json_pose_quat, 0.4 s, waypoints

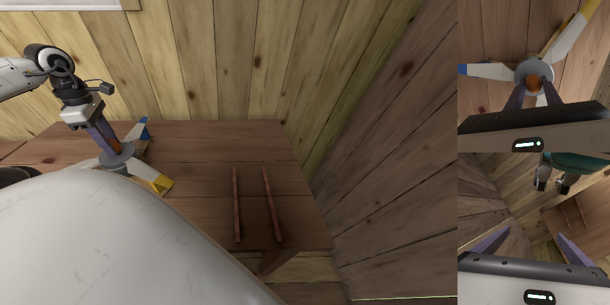R 404 -175 408, 0 0 -100, 0 100 0, 128. L 201 591 125, 0 0 -100, -60 -80 0, 42. Base. Head 37 45. Camera 135 49 479, 56 43 -71, 60 -80 0
{"right": {"position": [0.404, -0.175, 0.408], "rotation": [0.000, 0.000, -1.000, -0.001], "gripper": 0.128}, "left": {"position": [0.201, 0.591, 0.125], "rotation": [0.000, 0.948, -0.317, 0.000], "gripper": 0.042}, "base": [0.000, 0.000, 0.000], "head": [0.648, 0.786]}

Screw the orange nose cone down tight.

{"left": {"position": [0.201, 0.592, 0.125], "rotation": [0.002, 0.855, -0.519, 0.001], "gripper": 0.038}}
